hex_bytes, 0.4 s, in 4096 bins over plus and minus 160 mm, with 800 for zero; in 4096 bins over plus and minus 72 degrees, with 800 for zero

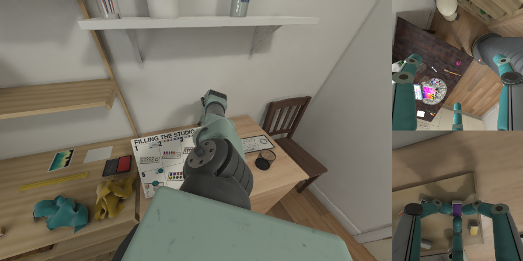R 75 662 730, 1 100 0, 89 -1 -45, 19, tips 0 -19 133, 15 9 132, -14 8 131. L -465 217 -360, 0 100 0, 27 0 96, 142, tips 0 82 147, 71 -41 147, -71 -41 147. Base. Head -74 42. Camera 683, 0 67 74, 100 0 0

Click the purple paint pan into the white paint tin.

7FE807753800800800F7E80080080080D7F080D8008008007FB7FE7FF800800800000800800800800800800800800800800800800800800
